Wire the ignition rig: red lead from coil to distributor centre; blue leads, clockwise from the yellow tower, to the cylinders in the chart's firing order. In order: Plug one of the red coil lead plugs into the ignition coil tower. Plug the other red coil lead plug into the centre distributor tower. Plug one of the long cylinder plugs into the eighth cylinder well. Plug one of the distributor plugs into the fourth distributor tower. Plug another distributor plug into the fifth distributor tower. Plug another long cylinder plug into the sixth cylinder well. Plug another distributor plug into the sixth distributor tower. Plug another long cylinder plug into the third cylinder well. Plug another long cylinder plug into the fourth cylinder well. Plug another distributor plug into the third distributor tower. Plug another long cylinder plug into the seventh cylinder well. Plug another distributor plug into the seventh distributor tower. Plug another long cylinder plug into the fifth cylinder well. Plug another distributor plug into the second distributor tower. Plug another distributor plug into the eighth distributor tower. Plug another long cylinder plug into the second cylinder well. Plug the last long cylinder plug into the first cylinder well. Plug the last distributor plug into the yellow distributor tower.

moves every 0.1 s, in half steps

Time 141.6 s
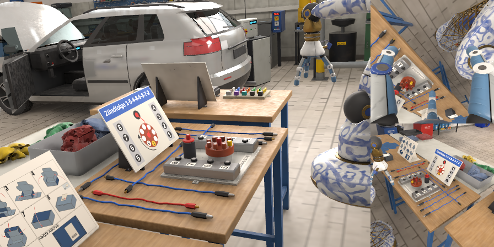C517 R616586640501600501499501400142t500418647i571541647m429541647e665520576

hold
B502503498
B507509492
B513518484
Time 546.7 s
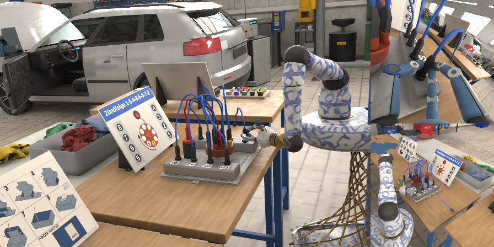C517 R552646665443508582582499557009t500472645i508501648m498500645e598563634

R500500498t500499500i501500500m498501500
R505496490t500499500i500500499
R513492479t500498500i501500499m498501500
R528486459t500492500i507505498m491505500
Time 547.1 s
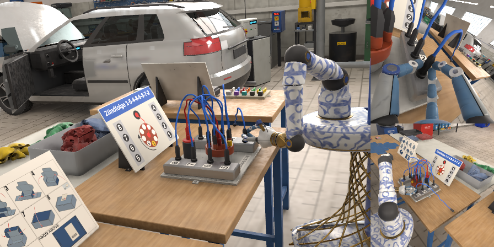C517 R553646663443509581582498558014t500471645i510502648m496502645e599562633

R539474448t500490501i513510498m484510501
R537442450496496504500t500493501i515512499m481512501
R528408465492492508500t500498501
R518386493489490511500t500501501i506505501m492505501
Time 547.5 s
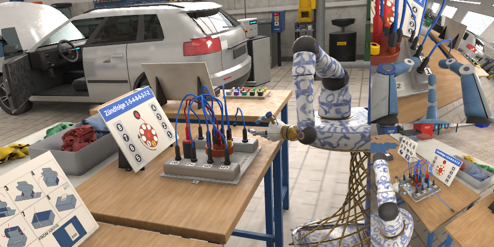C517 R561633652439510579579502561044t500461646i523512646m479512646e607552633

R505380520487490511500t500503501m496502501
R483390553486492507500t500504500
R466406580486494501500t500504500
R453426598486496495500t500505500
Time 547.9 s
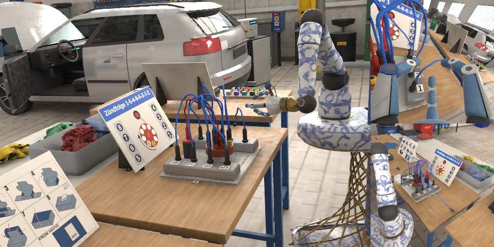C517 R558610662434515573575512565046t500465647i526514647m475514647e619530651

R446444605489496489500t500505500
R442460611493492484500t500504500
R440474617495488478500
R439486619500482470500
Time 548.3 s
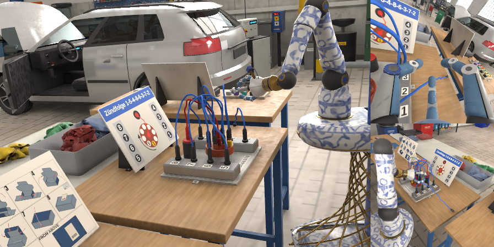C517 R546600686433528569573508568042t500470647i525514647m475514647e629519671

R441496619504476464500
R451506624510468458500
R461514626515460453500
R479520625519454449500
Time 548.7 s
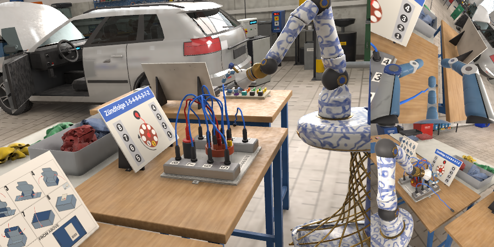C517 R535602713430544557555482582042t500471647i525514647m475514647e635516682

R495522622521450447500
R510522609525450449500
R521524593525450453500
R524522573522454459500
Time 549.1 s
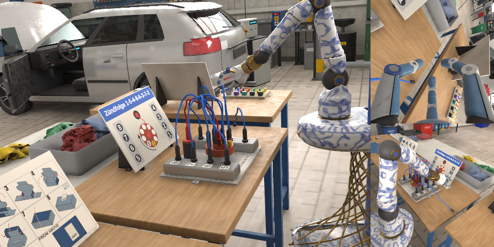C517 R537607735433561541510453588042t500471647i525514647m475514647e637516689

R525522559522458463500
R521524551522458463500
R519528547524456463500
R523540549524452459500
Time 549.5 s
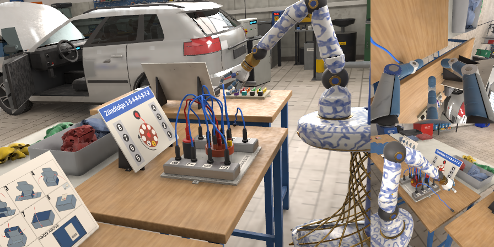C517 R542613747440573532468441574042t500471647i525514647m475514647e634517695

R525552553520446455500
R521570551514442455500
R520584545508442454500
R516594535498440456500
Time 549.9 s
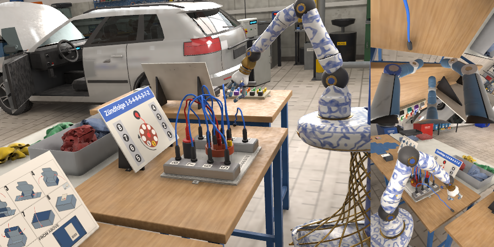C517 R547626756454586522428450548042t500471647i525514647m475514647e625522708

R513598525490440459500e445560591
R505596514486450469500
R498590504485464479500
R494568498491480489500
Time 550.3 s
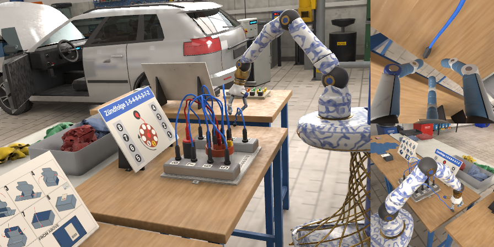C517 R550649760477597498404477514042t500471647i525514647m475514647e614536725

R494544498496494498500
R498518498
R498504500500500500500
R500500500
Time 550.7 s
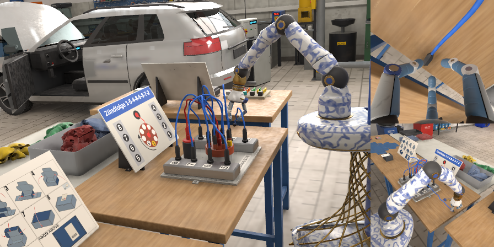C517 R549655760478597495403479511042t500471647i525514647m475514647e611540728

R500500500
Rt500494500i491495500m508496500
Ri493496502m507496502
Ri492496501m508496501
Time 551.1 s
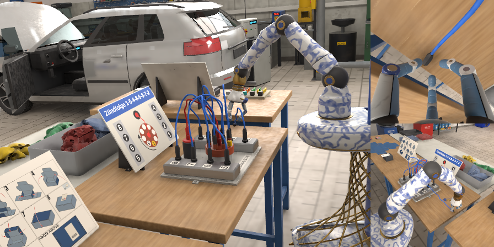C517 R549655760478597495403479511038t500466647i521512647m479512647e611540728

Ri491495499m509495499
Rt500499500
hold
hold
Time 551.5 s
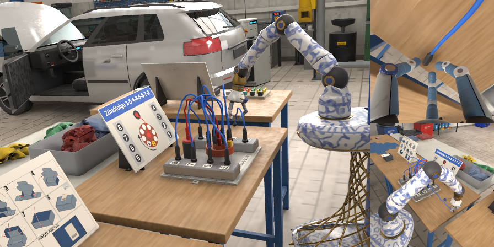C517 R549655760478597495403479511028t500465647i513508647m487508647e611540728

hold
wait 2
R498504500
R496510498500500498500
R494516498500500496500
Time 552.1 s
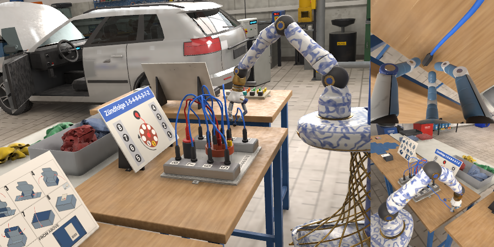C517 R548656760479598495403479511026t500464647i512507647m488507646e610540728

R494522496
R494524496500498498500
R496522500
R496516500
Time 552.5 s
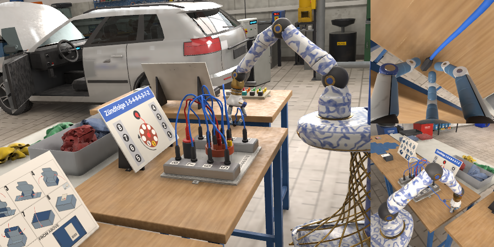C517 R547661759480598495402481511026t500464647i512507647m488507646e607544729

R498510500
hold
hold
hold
Rt500505500i496498500m504498500
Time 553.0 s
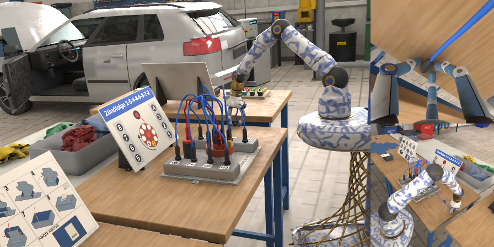C517 R547662759480598495402481511026t500464647i512507647m488507646e607544730

hold
Rt500505500i496498500m504498500
Rt500505500i495497500m504497500
Rt500505500m504497500
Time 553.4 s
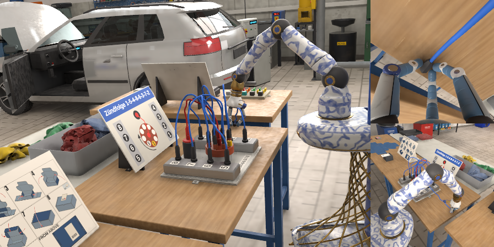C517 R547662759480598495402481511016t500470647i508505647m492505647e607544730

Rt500505500i496497500m504497500
Rt500505500
Rt500505498i492496495m507497495
Rt500514494i481490486m518490487
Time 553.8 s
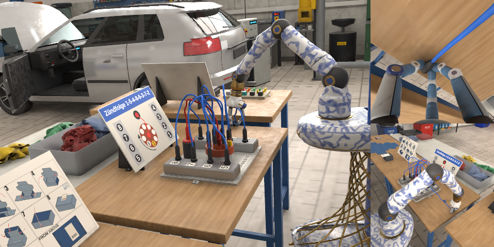C517 R547662759480598495402481511011t500474647i507503648m493503648e607544730

Rt500522489i473485476m527485477
Rt500523488i472484475m528485476
Rt500523489i472484476m528485476
hold
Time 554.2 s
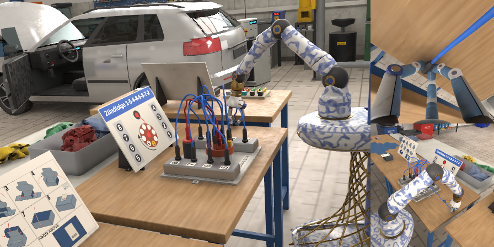C517 R547662759480598495402481511008t500476646i504502646m494502646e607544730

hold
R500490498
R502478498498502500500
R506462492496504498500
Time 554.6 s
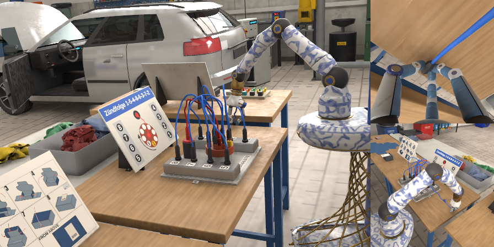C517 R547660759480598495402481511008t500476646i504502646m494502646e608543729

R513446487492506496500
R526432471484510493500
R536422460478512493500
R545416444472516490500
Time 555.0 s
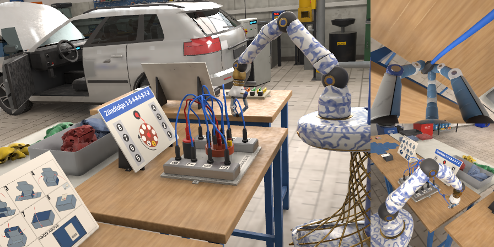C517 R552647753484598487403486520008t500476646i504502646m494502646e614535724

R548414433466516490500
R544416424464514490500
R540418420463512488500
R537420414465508488500
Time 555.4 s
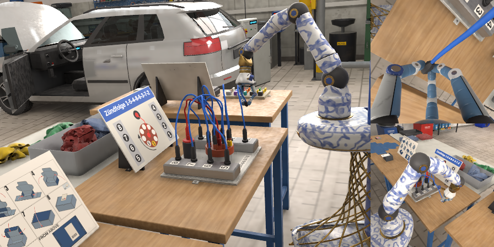C517 R562628737488593465405499532008t500476646i504502646m494502646e624526717

R533424410467504488500
R531428406469500486500
R531430404471496484500
R530436399471494482500
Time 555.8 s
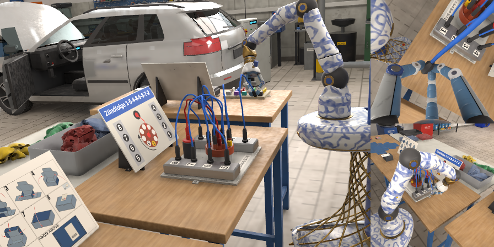C517 R569612716495585447407515532008t500476646i504502646m494502646e631521709

R526442395471494482500
R518448391471496484500
R512454386469498484500
R506460384467500486500
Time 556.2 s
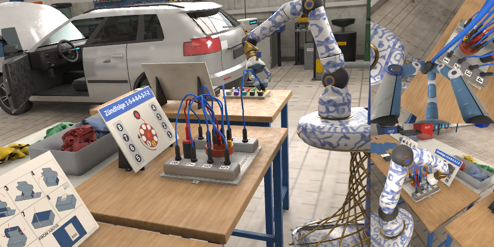C517 R574602695505574433408530526008t500476646i504502646m494502646e634518702

R500464384467504486500
R496468382467508486500
R493472379467510488500
R487482379472514490500
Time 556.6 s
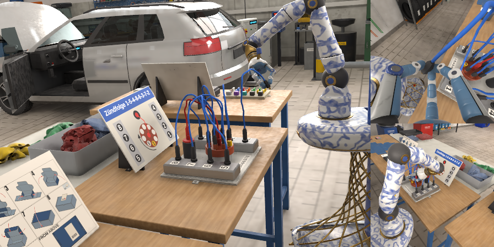C517 R573594666508554416413546521008t500476646i504502646m494502646e634517698

R478492381480520491500
R468508382490524493500
R462522386500530498500
R458536394512536503500
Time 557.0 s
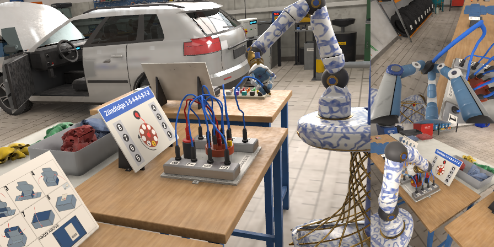C517 R566595640496547412420551531008t500476646i504502646m494502646e634517693

R455544403522542505500
R456550421530546508500
R459550442534548510500
R464544464534550508500
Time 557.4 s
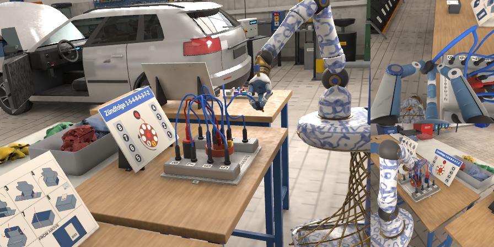C517 R556606624468562428432538563008t500476646i504502646m494502646e636516687

R471538480530552506500
R482524491520538505500
R492510500510522503500
R494504502506516500500
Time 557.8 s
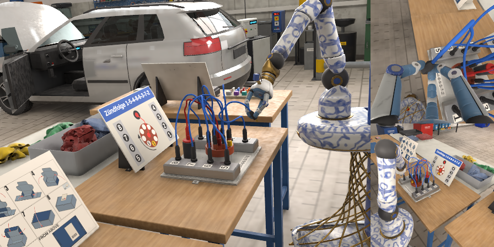C517 R550612621450570449451526583008t500476646i504502646m494502646e637516684

R494504502504514500500
R494506500504512500500
R494506502504510500500
R494506502504510500500e499500484
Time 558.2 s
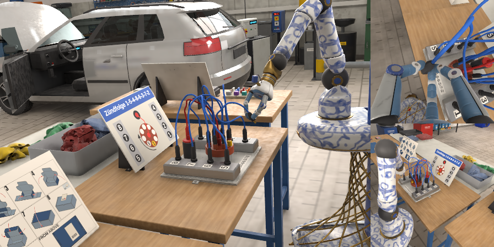C517 R549613622446571455458524588008t500476646i504502646m494502646e636516683

R496506502504512500500e507498474
R496506500504512500500e510500468
R496506502506512500500e510502464
R494504500506512500500e514502463
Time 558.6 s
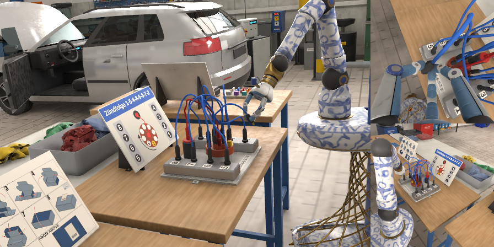C517 R548615622442573463467521592008t500476646i504502646m494502646e637516676

R494504502504514500500e516502459
R494502504502516502500e520504455
R492502504502516502500e520506455
R492502504502518502500e516506459
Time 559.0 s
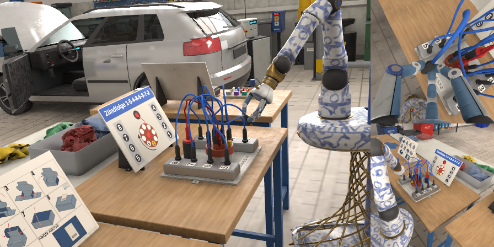C517 R546616623438573470477519595008t500476646i504502646m494502646e641517667

R490502503502518502500e514508463
R490502503504518502500e512508465
R492504504504516502500e508508466
R492506504502516500500e508510468
